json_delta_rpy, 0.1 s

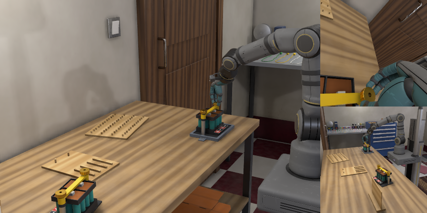R 450 -151 103, -1 1 -100, 73 -68 -1, 20, tips 12 24 104, 20 57 105, 5 57 105. Base. Camera -134 1259 573, 49 -82 -30, -86 -51 -3

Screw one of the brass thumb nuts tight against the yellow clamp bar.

{"arm": {"position": {"x": 0.3, "y": 0.1, "z": 0.3}, "rotation": {"roll": -0.1, "pitch": -0.2, "yaw": -9.8}, "grip": 0.06, "middle": {"middle_x": -0.2, "middle_y": -1.1, "middle_z": -0.3}}}
